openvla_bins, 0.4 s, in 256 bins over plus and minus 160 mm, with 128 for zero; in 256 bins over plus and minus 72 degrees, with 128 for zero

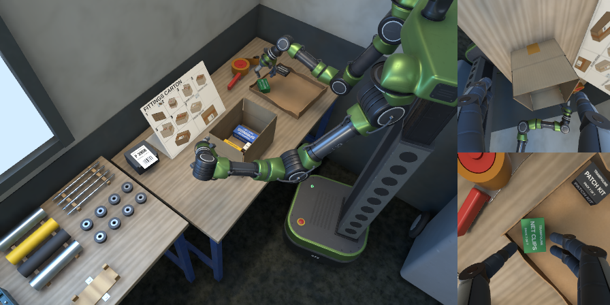R 201 -430 1850, -4 45 89, 97 -18 14, 51, tips 0 -35 145, 12 34 147, -12 33 146. L -45 0 1368, 35 3 94, -58 -78 24, 126, tips 0 75 146, 12 -74 147, -12 -74 146. Base. Camera 1368, 1 -58 -82

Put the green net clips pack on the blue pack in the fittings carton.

128 139 144 128 129 129 146 128 119 128 128 137 128 128 137 128 128 128 128 128 128 128 255 128 128 128 128 128 128 128 128 128 128 128 128
